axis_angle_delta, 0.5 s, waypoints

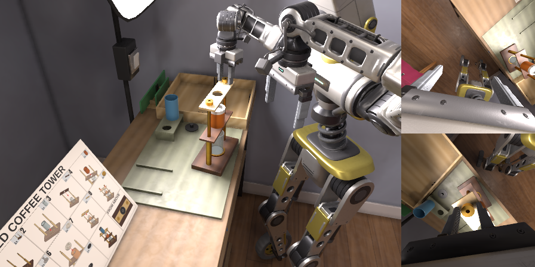R 256 -290 1110, -1 0 -100, -42 91 0, 36. L 312 138 1247, 0 0 -100, 0 -100 0, 110. Base. Camera 727 667 1664, -29 -74 -60, -93 37 -1

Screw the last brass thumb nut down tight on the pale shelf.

right position: 0.0 0.0 0.0; rotation: 0.00 0.00 -1.00 14.4; gripper: 0.5
left position: 0.0 0.0 0.0
base: 0.0 0.0 0.0
